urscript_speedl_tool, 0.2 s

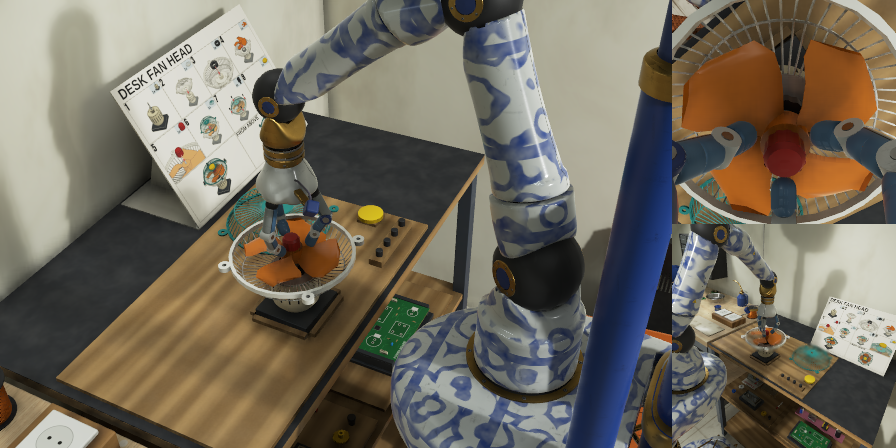R -102 803 1006, -1 100 0, -100 -1 7, 41, tips 0 -29 147, 25 14 147, -24 14 146. Base. Camera 960, -2 61 79, 100 4 0

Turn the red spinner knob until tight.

speedl(in_tool([0.000, 0.000, 0.000, 0.00, 0.01, -1.97]), a=5)
rq_move(184)
set_thumb([0.000, 0.006, 0.002])
set_index([-0.007, -0.002, 0.000])
set_middle([0.000, 0.000, 0.000])
set_base([0.000, 0.000, 0.00])
